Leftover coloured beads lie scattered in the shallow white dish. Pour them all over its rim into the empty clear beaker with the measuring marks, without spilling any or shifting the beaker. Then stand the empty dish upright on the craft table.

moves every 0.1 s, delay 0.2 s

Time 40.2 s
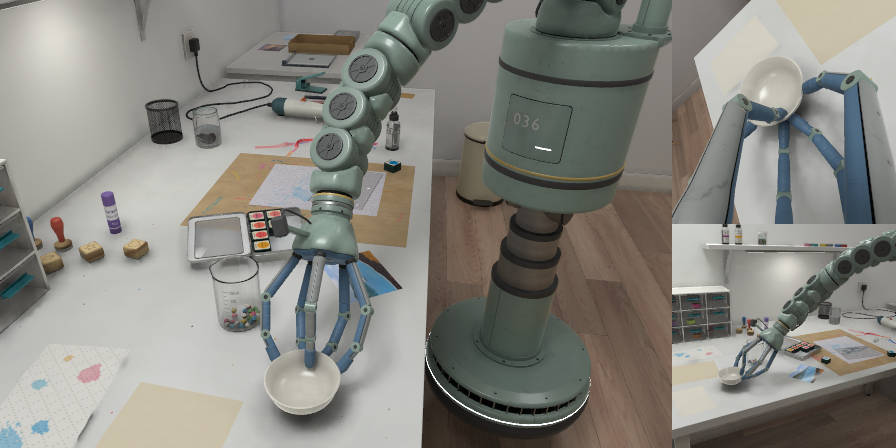C530 R491629379487572432513569571004t500497690i541487692m507509692r493509692l459487692e530534455

R500506499
R500505500
R500504500
R500503500
R500503500
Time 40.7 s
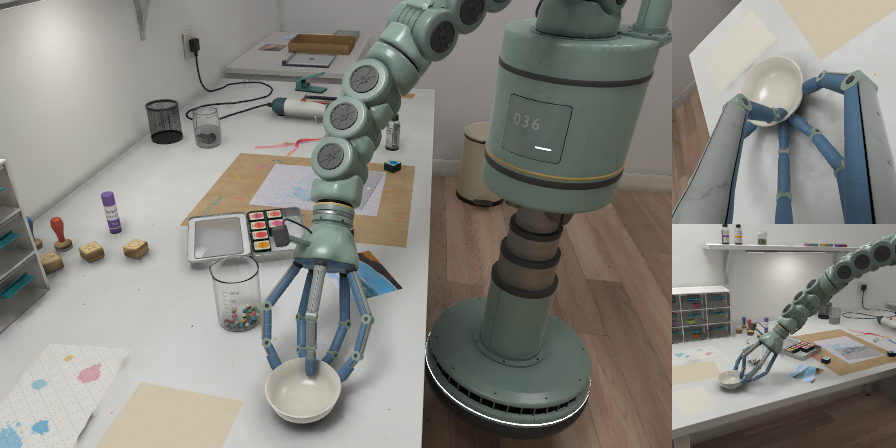C530 R491632378487572432513570571004t500497690i541487692m507509692r493509692l459487692e530538455

hold
hold
hold
Rt500496499i511496501m503504500r497504500l489496501
hold
Rt500496499i511496501m503504500r497504500
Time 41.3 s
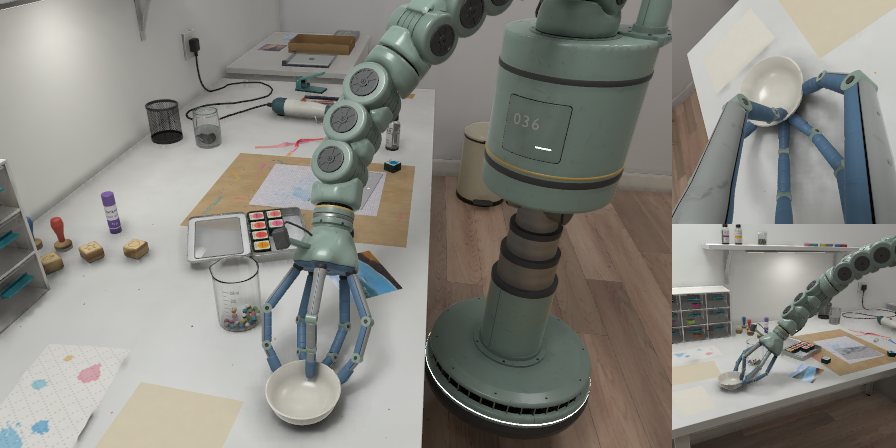C530 R491633378487572432513570571005t500496689i542486692m507509691r493509692l458486692e531539455

Rt500495499i509497499r499501500l492497499
Rt500492501i505498499m499499500r501499500
Rt500490502i502499499l498499499
Rt500491503i499500500
hold
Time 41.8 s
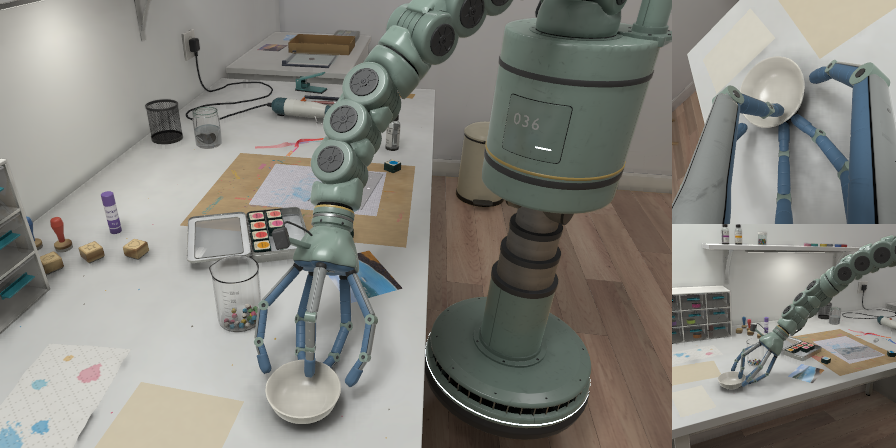C530 R491633378487572432513570571016t500488689i556482692m509513692r491512692l445482692e531539455

hold
R501497502
R501492506
R502484511
R503477515t500499500r500501500
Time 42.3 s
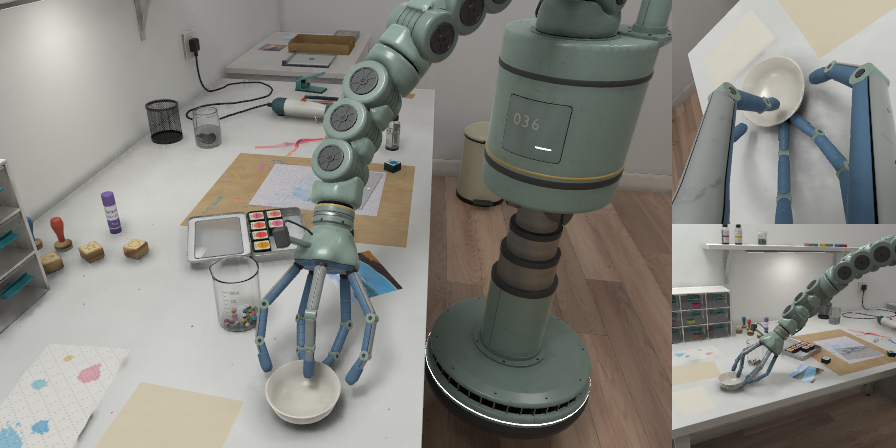C530 R491632379486572432513570570020t500481691i555482692m509512692r492511692l445482691e531539455

R504467516m500501500
R506462518i500500499
R505457518r499501499
R504458519
R505465517
